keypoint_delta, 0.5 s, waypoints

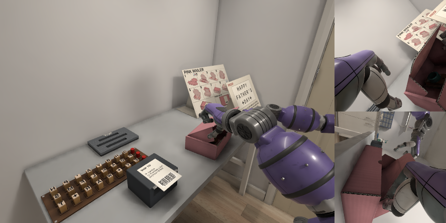R 279 358 736, -89 26 37, -44 -33 -84, 0, tips 15 27 123, 19 38 121, 6 45 63, -10 43 56. L 143 289 550, -29 82 50, 20 56 -80, 40, tips 15 -9 124, 15 -84 125, 6 -43 74, -10 -40 66. Base. Camera 449, 0 39 92, 100 -1 0

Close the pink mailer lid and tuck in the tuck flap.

R500501500500501500500501500t514535485i506474480m500500500r500500500 L467488521577510491538522493t500500500i500500500r500500499 B500500500
